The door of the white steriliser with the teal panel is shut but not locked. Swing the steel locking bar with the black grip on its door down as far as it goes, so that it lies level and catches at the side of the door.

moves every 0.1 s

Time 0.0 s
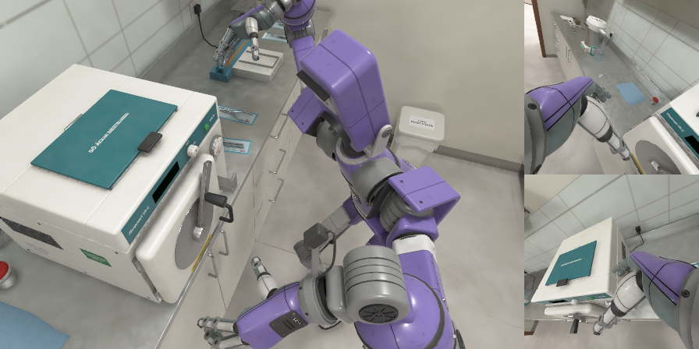C550 R483613441477552418415531544096t515488623i521606624m504606625r487607622e530636519 L488628298448562558562481576096t515512623i521394624m504394625r487393622e571656284

Lr500501500
L500500503t500499500i500501500r500504500
L499501509500499499500t500489503i500506502m500503501r500506500
L498503516501498498500t500498501i500502501m500503500r500502500
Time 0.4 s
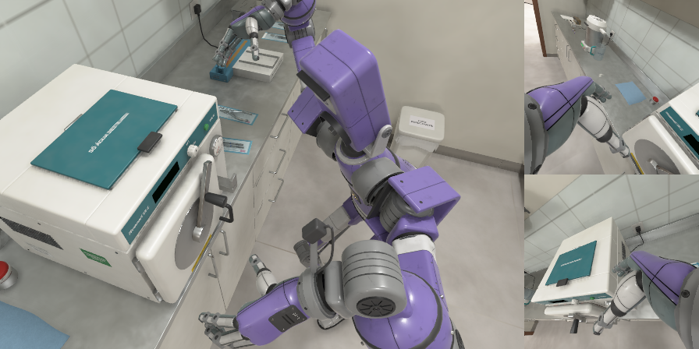C550 R483613441477552418415531544096t515488623i521606624m504606625r487607622e530636519 L488629301448563558561480576095t515507625i521398625m504395626r487398622e571656285

L498503523501497497500t500495501i500506501m500505500r500504500
L498504526501497497500i500503500m500509500r500505500
L497504527501497497500t500496500m500505500r500505500
L497505527501497496500t500492500i500503499m500504500r500505500
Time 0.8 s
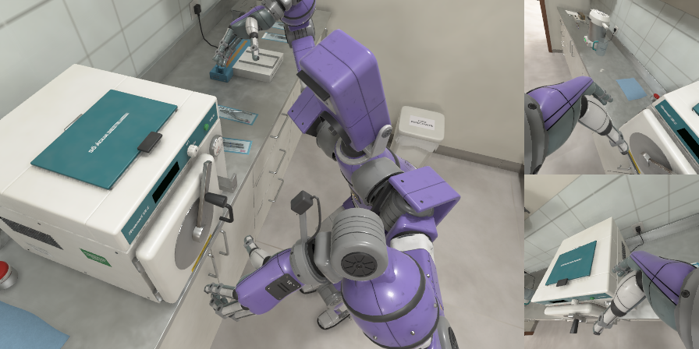C550 R483613441477552418415531544096t515488623i521606624m504606625r487607622e530636519 L487630311448564557557476579085t515504625i521405627m504403626r488403622e568655285

L497504527501497496500t500492500i500503498m500505500r500506500
L497504527502497497500i500504498m500510500r500505500
L497505527502497497500t500496499i500506499m500505500r500505500
L497505527501497496500t500493500i500504500m500505500r500505500e490490505
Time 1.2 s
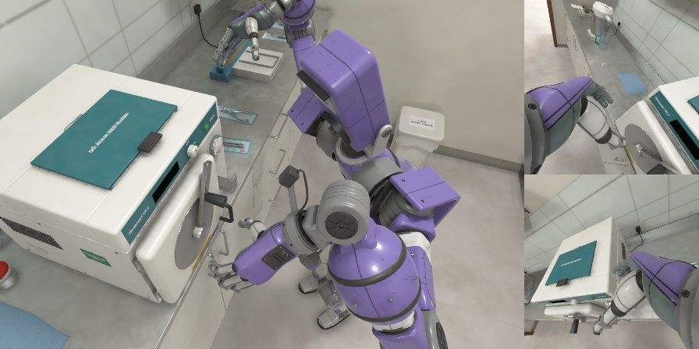C550 R483613441477552418415531544096t515488623i521606624m504606625r487607622e530636519 L486632322449565555552472581068t515495625i521412626m504411626r488410622e562653287

L496505527501497496500t500498500i500505500m500505500r500506500e494486505
L496505527501497497500t500494500i500504500m500506500r500505500e493488505
L496506527501497497500t500493500i500505500m500505500r500505500e491488506
L496506526501497497500t500492500i500509500m500505500r500505500e489489507
